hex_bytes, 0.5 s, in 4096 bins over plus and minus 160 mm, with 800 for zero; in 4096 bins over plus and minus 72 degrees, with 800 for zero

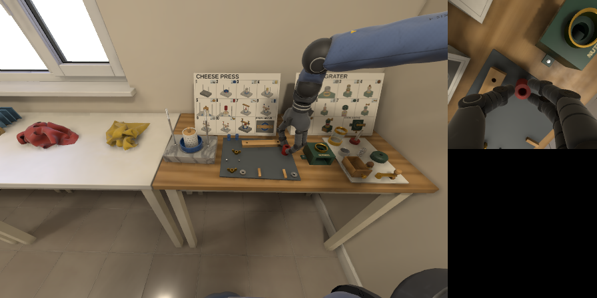R 277 475 540, 0 100 1, 47 1 -88, 23, tips 0 -25 177, 15 19 179, -15 21 179. Base. Head -6 42. Camera 1350, 0 68 74, 100 0 0

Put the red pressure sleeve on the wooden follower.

7F07F2756800800800F4F80083D7E68007C77EF8007C57EF800800800800800
